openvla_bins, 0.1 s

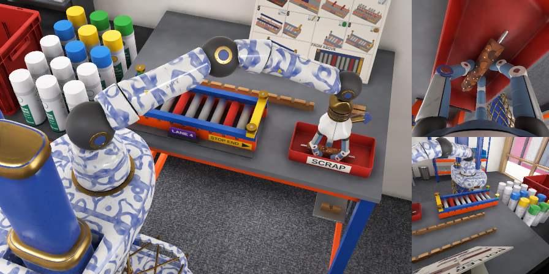R 349 39 1365, 1 66 75, -31 72 -63, 30, tips 0 -20 148, 19 15 147, -20 14 147. Base. Camera 1077, -1 -66 -75

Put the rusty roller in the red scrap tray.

128 128 128 128 128 128 27 128 115 137 130 137 131 127 138 131 128 128 128
